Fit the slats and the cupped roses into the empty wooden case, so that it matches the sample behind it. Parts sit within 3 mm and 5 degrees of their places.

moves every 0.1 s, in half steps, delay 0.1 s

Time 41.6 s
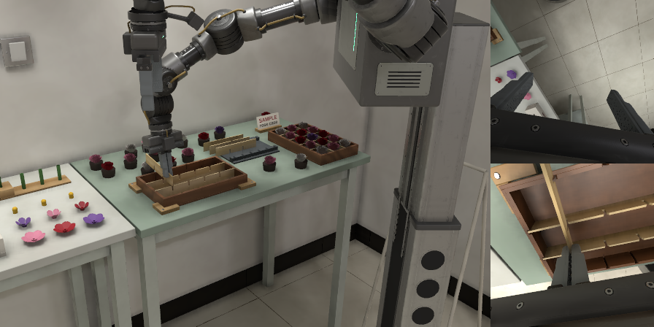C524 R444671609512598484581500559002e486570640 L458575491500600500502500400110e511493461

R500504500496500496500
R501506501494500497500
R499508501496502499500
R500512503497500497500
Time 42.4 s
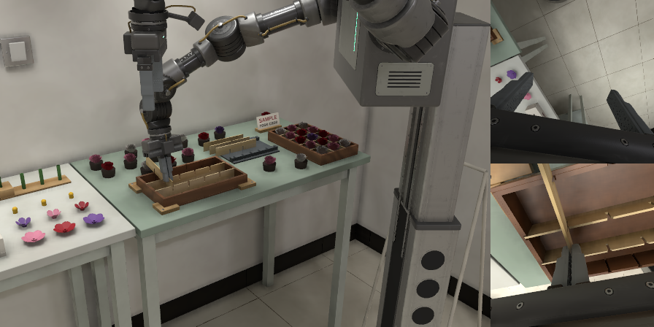C524 R444674609514597481581500559002e487574635 L458575491500600500502500400110e511493461

R501540501
hold
R501542501
hold
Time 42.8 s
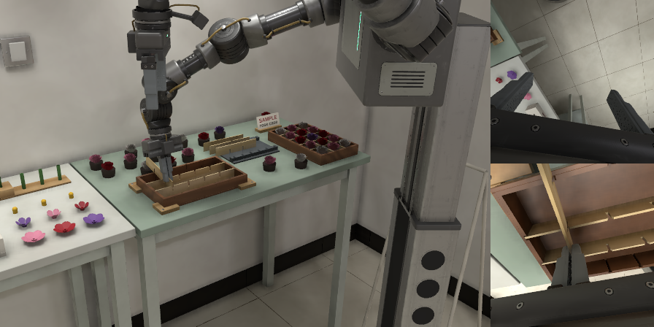C524 R444675609514597480581501559002e487575632 L460575491499600500502500400110e511493461

R501536501
hold
R501504501503500503500
R500488503510500507500
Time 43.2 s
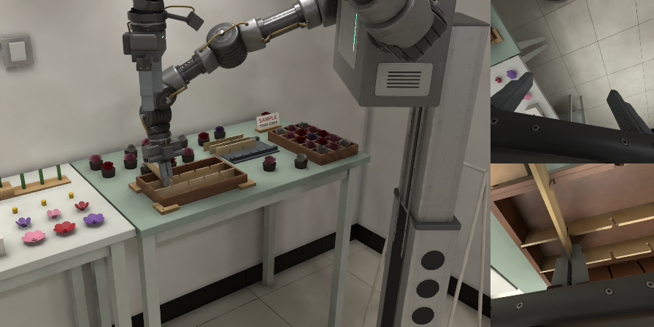C524 R444679609515597480581500559003e488578631 L458575491500600500502500400110e511493461

R497470506517500511500
R494452506521500515500
R496448507520500517500
R497448506518500515500
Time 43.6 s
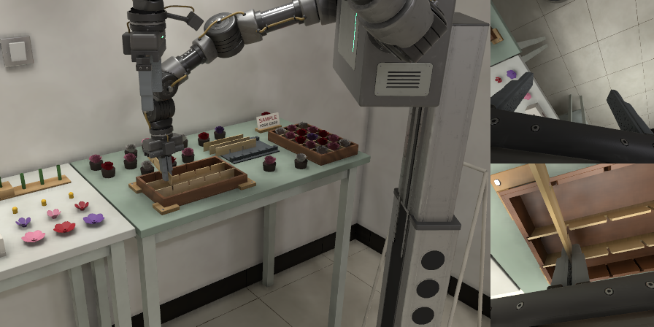C524 R443673610507599491581500559002e486572639 L457576491500600500502500400110e511493461

R499458504516500513500
R499476501
hold
hold
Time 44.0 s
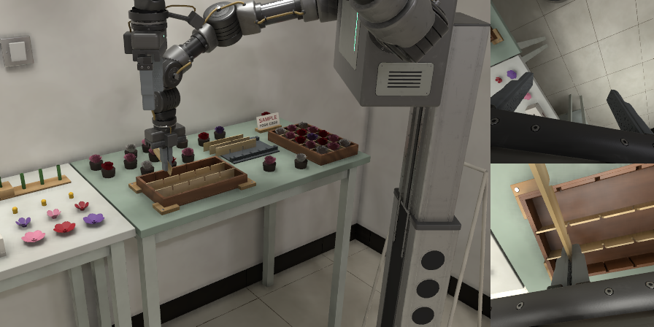C524 R443666611500600500581500559002e485565643 L458575491500600500502500400110e511493461

hold
R500500500
hold
R501500499499500499500
